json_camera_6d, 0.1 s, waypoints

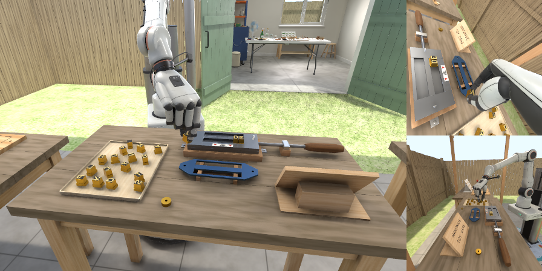R -53 -7 717, -1 88 47, 58 39 -72, 5, tips 22 49 176, 22 86 178, 10 64 89, -15 60 79, -31 59 72. Base. Camera 1294, -1 -88 -47
{"arm": {"position": [-0.053, -0.007, 0.717], "rotation": [0.816, -0.270, 0.512, 0.579, 0.391, -0.716], "gripper": 0.005, "thumb": [0.022, 0.049, 0.176], "index": [0.022, 0.086, 0.178], "middle": [0.010, 0.064, 0.089], "ring": [-0.015, 0.060, 0.079], "little": [-0.031, 0.059, 0.072]}, "base": [0.000, 0.000, 0.000]}

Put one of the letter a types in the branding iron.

{"arm": {"position": [-0.041, -0.007, 0.721], "rotation": [0.858, -0.241, 0.454, 0.514, 0.410, -0.753], "gripper": 0.000, "thumb": [0.022, 0.059, 0.173], "index": [0.024, 0.075, 0.174], "middle": [0.010, 0.064, 0.089], "ring": [-0.014, 0.059, 0.081], "little": [-0.031, 0.059, 0.072]}, "base": [0.000, -0.001, 0.000]}
